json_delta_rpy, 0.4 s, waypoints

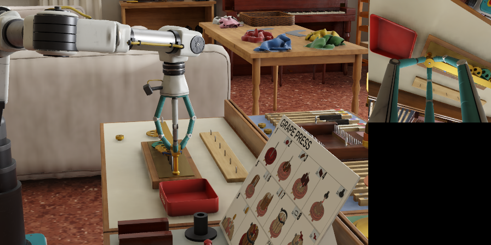R 499 -404 114, 0 0 -100, 24 97 0, 22, tips 0 -17 199, 15 9 200, -16 8 199. Camera 84 -1965 616, 26 93 -26, 96 -28 -2

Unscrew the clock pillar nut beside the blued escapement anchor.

{"arm": {"position": {"x": 0.7, "y": 0.5, "z": 0.6}, "rotation": {"roll": 0.0, "pitch": -0.3, "yaw": 61.9}, "grip": 0.04, "thumb": {"thumb_x": 0.0, "thumb_y": 8.7, "thumb_z": -2.6}, "index": {"index_x": -11.7, "index_y": -8.2, "index_z": -4.4}, "middle": {"middle_x": 11.9, "middle_y": -5.1, "middle_z": -3.6}}}
